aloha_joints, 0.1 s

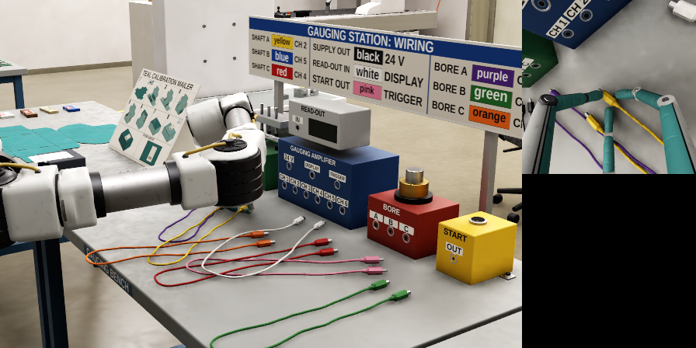R joints 107 13 -86 86 -105 66 35, 672 196 868, 42 38 -82, -62 -54 -57, 24, tips 0 -18 200, 16 9 200, -16 9 200. Torso joints 185. Base. Camera 43 -1383 1447, 38 88 -28, 92 -40 -1
[1.864, 0.234, -1.502, 1.498, -1.841, 1.150, 0.603, 0.14, 0.000, -0.018, 0.200, 0.016, 0.009, 0.200, -0.016, 0.009, 0.200, 0.185, 0.000, 0.000, 0.000]

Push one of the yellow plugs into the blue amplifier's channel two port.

[1.850, 0.232, -1.512, 1.495, -1.861, 1.134, 0.603, 0.08, 0.000, -0.012, 0.200, 0.011, 0.006, 0.200, -0.011, 0.006, 0.200, 0.185, 0.000, 0.000, 0.000]
